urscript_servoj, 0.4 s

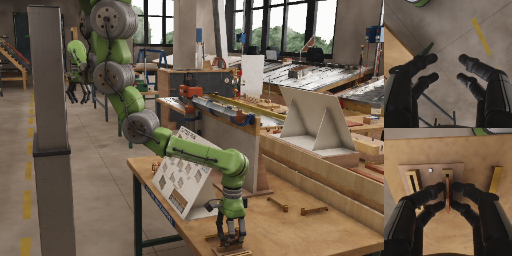R joints 34 -3 20 61 151 93 28, 385 -406 42, -1 -1 -100, -1 100 -1, 9, tips 18 -12 146, 18 14 146, -18 12 147, -18 -14 146. L joints 97 -23 87 50 117 152 -15, 32 590 352, 0 0 -100, -82 57 0, 33, tips 19 24 146, 18 -25 147, -18 -24 147, -18 24 147. Torso joints 822. Base. Camera -129 -1347 647, 36 90 -22, 93 -37 2
servoj([0.5924, -0.0443, 0.3477, 1.0623, 2.6393, 1.6307, 0.4880]) # right
rq_move(236) # right
set_thumb([0.018, -0.012, 0.146]) # right
set_index([0.018, 0.014, 0.146]) # right
set_middle([-0.018, 0.012, 0.147]) # right
set_ring([-0.018, -0.014, 0.146]) # right
servoj([1.6929, -0.3954, 1.5118, 0.8756, 2.0342, 2.6470, -0.2664]) # left
rq_move(188) # left
set_thumb([0.019, 0.024, 0.146]) # left
set_index([0.018, -0.025, 0.147]) # left
set_middle([-0.018, -0.024, 0.147]) # left
set_ring([-0.018, 0.024, 0.147]) # left
set_torso([0.822])
set_base([0.000, 0.000, 0.0000])

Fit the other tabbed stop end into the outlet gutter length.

rq_move(255) # right
set_thumb([0.018, -0.007, 0.147]) # right
set_index([0.018, 0.007, 0.146]) # right
set_middle([-0.018, 0.006, 0.146]) # right
set_ring([-0.018, -0.007, 0.146]) # right
servoj([1.6932, -0.3962, 1.5123, 0.8758, 2.0340, 2.6471, -0.2668]) # left
set_index([0.018, -0.026, 0.147]) # left
set_middle([-0.018, -0.023, 0.146]) # left
set_base([0.000, 0.000, -0.0001])
